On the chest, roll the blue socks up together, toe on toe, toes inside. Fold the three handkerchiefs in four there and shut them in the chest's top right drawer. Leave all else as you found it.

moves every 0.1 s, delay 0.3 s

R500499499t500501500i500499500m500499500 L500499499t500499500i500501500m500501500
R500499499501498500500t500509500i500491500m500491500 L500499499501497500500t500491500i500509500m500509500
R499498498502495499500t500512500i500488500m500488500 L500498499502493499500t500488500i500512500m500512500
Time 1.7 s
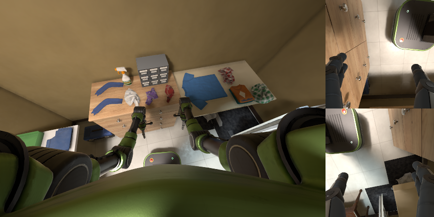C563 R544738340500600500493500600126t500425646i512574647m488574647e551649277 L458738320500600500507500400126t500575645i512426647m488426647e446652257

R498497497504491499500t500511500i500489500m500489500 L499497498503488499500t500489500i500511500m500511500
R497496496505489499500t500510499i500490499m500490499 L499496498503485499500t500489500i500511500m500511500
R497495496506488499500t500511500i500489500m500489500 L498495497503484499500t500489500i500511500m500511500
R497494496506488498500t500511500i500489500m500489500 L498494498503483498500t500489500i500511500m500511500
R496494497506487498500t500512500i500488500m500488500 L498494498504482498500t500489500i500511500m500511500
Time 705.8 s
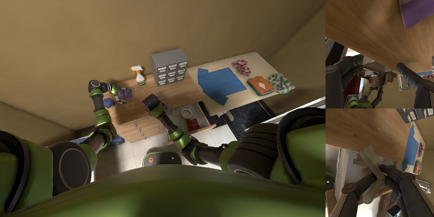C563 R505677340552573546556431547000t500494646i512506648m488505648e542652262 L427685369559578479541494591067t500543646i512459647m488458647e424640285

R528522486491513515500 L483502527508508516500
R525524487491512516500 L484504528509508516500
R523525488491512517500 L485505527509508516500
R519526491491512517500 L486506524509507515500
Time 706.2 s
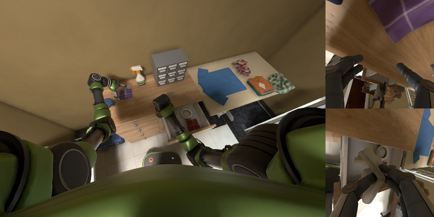C563 R514682335548581534567441546000t500494646i512506648m488505648e548653257 L422685376543588481549495587067t500543646i512459647m488458647e423636292

R515526494492512517500 L489507521508507515500
R510526496492510517500 L491508518508506513500
R507526498493507517500 L493508515507506511500
R505526499493504518500 L494508512506505509500
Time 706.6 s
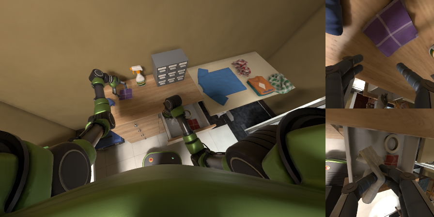C563 R522691331534592518583461540000t500494646i512506648m488505648e553654251 L415687386524596487558497581067t500543646i512459647m488458647e422632298

R504526500493503518500 L496508511505504507500
R503526500494503517500 L497509509505503506500
R503526500494503517500 L498509508504503506500
R503526500495502516500 L498509506504503506500
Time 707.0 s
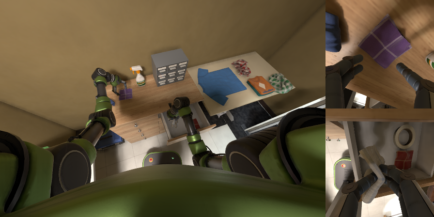C563 R524700330518598507592481534000t500494646i512506648m488505648e554654249 L412690391511599493564498577067t500543646i512459647m488458647e423630300

R502524500495502515500t500524487 L499509504504503506500
R502517500497502511500
R501509499498501506500
hold
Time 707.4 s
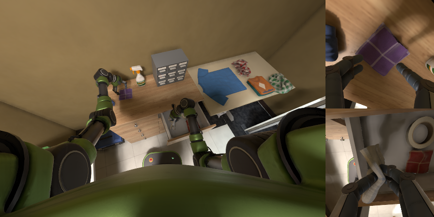C563 R524707330501600501595498532000t500494646i512506648m488505648e554654250 L411693394505600497566499575067t500543646i512459647m488458647e424630301

R500500499
L500499499
hold
hold
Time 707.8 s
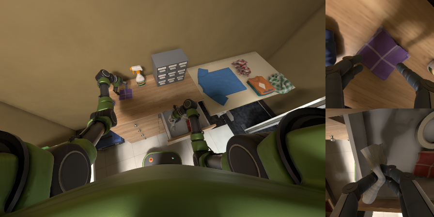C563 R524713330490599497595511531000t500495646i512506648m488505648e554654250 L411695395500600500568500573067t500543646i512459647m488458647e425630300

hold
hold
hold
R500500500
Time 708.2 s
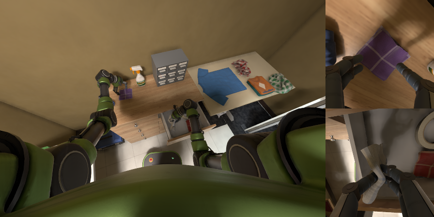C563 R524713330490599497595511531000t500495646i512506648m488505648e554654251 L411695395500600500568500573067t500543646i512459647m488458647e425630300

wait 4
R500506497499500504500 L501501500500502500500t500498500i500502500m500502500
R500512496497500508500 L501502501500503500500t500491499i500507499m500507499
R501518496496500511500 L501504502500505500500t500498500i500502500m500502500
R502521498496500513500 L502505502500506500500t500489498i500509499m500509499
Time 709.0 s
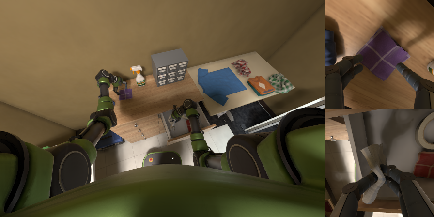C563 R524713330490599497595511531000t500495646i512506648m488505648e554654251 L411695395500600500568500573067t500543646i512459647m488458647e425630300

R506522500496500513500 L502505502500507500500t500501500i500499500m500499500
R509523501496500512500 L502505502500507500500m500499500
R513521503497500511500 L502505502500507500500t500505501
R517521504497500509500 L502506502500507500500
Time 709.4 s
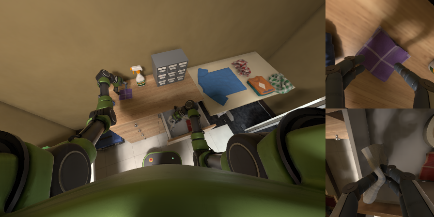C563 R524718329480598494593521530000t500495646i512506648m488505648e554654253 L411697396501600500571500570057t500537645i512463646m488463646e424629302

R520519506498500508500 L502506502500507500500
R521518506498500506500 L502506502500507500500
R521518506499500504500 L502506502500507500500
R521518506499500503500 L501505502501506500500
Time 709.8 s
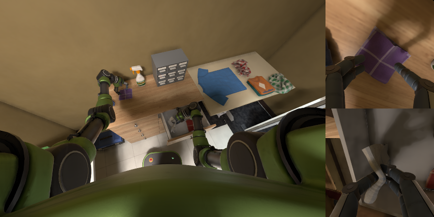C563 R527725330468594490589534529000t500495646i512507649m488505648e555653258 L411699397501600500576500565059t500539645i512462646m488463646e423626305

R520519506 L501505501501506500500
R520519505499500501500 L501505500500505500500
R518519505 L502505499500504500500
R517519505 L502505500500503500500
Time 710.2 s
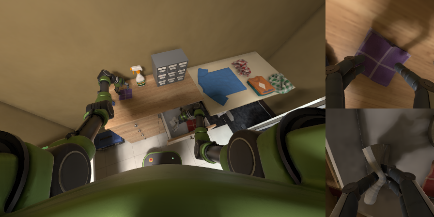C563 R533731332462592488587539529000t500495646i512507649m488505648e557652265 L412701398500600500581500559060t500539646i512462646m488462646e422622308

R516519504500500500500 L502505499
R514519503 L501505499500502500500
R512518503 L501505499
R510517502 L500505499
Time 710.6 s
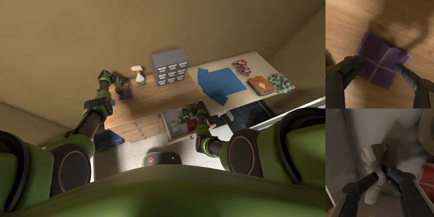C563 R539737334461591487587541528000t500495646i512507649m488505648e559651273 L412703399500600500584500555060t500539646i512462646m488462646e421618311

R507512501
hold
hold
L501498496
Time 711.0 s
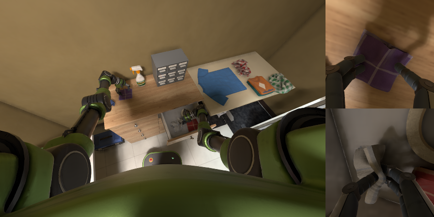C563 R543743335461591487587541528000t500495646i512507649m488505648e562648280 L412705399501600500585500553060t500539646i512462646m488462646e420614314

hold
hold
hold
hold
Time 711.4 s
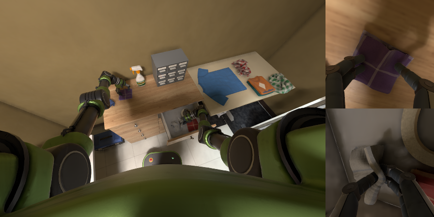C563 R544745335461591487587541528000t500495646i512507649m488505648e563647282 L412706399500600500585500553060t500539646i512462646m488462646e420611316

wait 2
R503499500501500498500t500520489i500482491m500482491
R506500500502500496500t500505495i500496495m500496495
R507499501502500494500t500488499i500511498m500512498
R506499501503500493500t500481500i500516498m500517498
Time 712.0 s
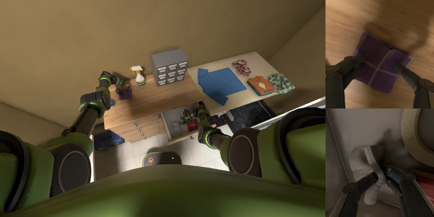C563 R544745335461591487587541528000t500495646i512507649m488505648e563647282 L412706399500600500585500553060t500539646i512462646m488462646e420612315

R505498501503500492500t500479501i500517499m500518499
R505498500503500491500t500489501i500510500m500510500
R506497501503500491500t500497500i500504500
R506497501503500491500i500500501m500500501
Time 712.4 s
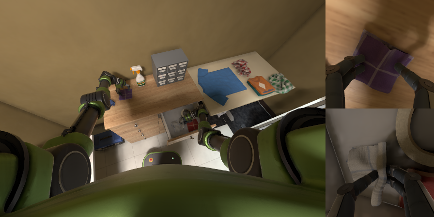C563 R546745336466593489589536529011t500486645i512514646m488513646e562648279 L412706399500600500585500553060t500539646i512462646m488462646e420612315

R507497502503500491500t500501500
R506497501503500491500
R506497501503500492500
R506496501503500493500
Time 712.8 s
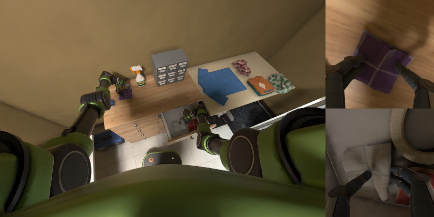C563 R548745337475597492592526530031t500475645i512524646m488523646e560650275 L412706399501600500585500553060t500539646i512462646m488462646e420612315

R505497501502500494500
R504498501
R502499500501500497500
hold
